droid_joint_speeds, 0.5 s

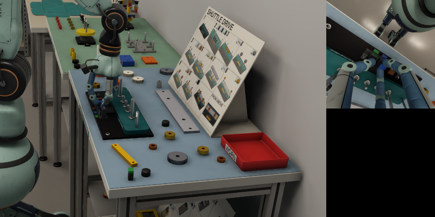R joints 12 -16 135 1 56 -107, 224 -53 44, -11 0 -99, -7 100 1, 17, tips 0 -22 146, 12 7 148, -11 6 147. Torso joints 147. Base. Camera -41 -1401 639, 29 87 -40, 95 -29 8

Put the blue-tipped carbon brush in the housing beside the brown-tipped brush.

[0.00, 0.01, 0.00, 0.00, -0.01, 0.00, 0.88, 0.000, -0.002, 0.000, 0.018, 0.004, 0.007, -0.016, 0.003, 0.006, 0.000, 0.000, 0.000, 0.000]
